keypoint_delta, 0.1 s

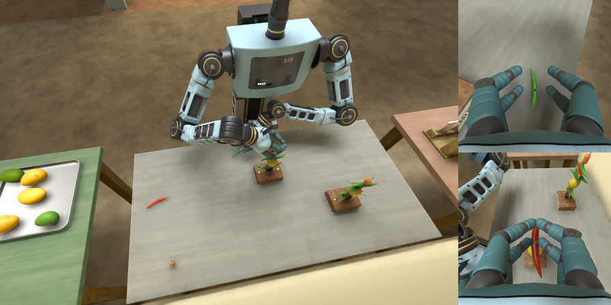R 177 633 407, 78 61 13, 16 0 -99, 0, tips 19 -4 131, 19 9 131, -19 13 132, -19 -12 131. L 51 806 524, -66 62 -43, -54 0 84, 38, tips 18 27 131, 19 -27 131, -19 -27 131, -19 27 131. Base. Camera 1719, 0 86 52, 100 0 0

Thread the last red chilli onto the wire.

R500512500500500504501500495t500503499i500497499m500494498r500506498 L500500500503500496498500504t500500500i500500500m500500500r500499500 B500500500
